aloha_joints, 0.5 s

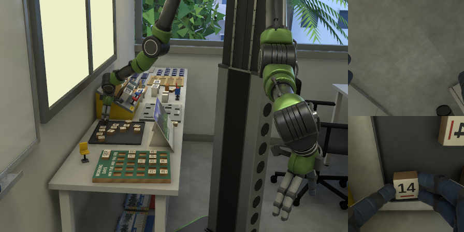R joints 69 14 45 -49 -42 -84, 203 -673 38, 11 -9 -99, 64 77 0, 25, tips 0 -21 145, 12 22 146, -12 21 146. L joints 41 32 53 -28 -115 -46, 442 593 234, 0 0 -100, -100 0 0, 126, tips 0 75 145, 12 -74 147, -12 -74 147. Torso joints 840. Base. Camera 1198 956 720, -64 -69 -33, -74 67 3
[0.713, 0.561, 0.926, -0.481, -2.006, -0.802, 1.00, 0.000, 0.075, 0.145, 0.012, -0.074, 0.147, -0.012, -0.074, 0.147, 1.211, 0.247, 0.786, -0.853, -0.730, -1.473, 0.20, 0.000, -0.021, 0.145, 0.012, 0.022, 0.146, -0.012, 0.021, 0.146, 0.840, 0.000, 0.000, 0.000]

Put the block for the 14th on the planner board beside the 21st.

[0.713, 0.562, 0.924, -0.481, -2.006, -0.801, 1.00, 0.000, 0.075, 0.145, 0.012, -0.074, 0.147, -0.012, -0.074, 0.147, 1.100, 0.096, 1.156, -0.718, -1.138, -1.411, 0.08, 0.000, -0.011, 0.142, 0.012, 0.015, 0.145, -0.012, 0.012, 0.144, 0.840, 0.000, 0.000, 0.000]
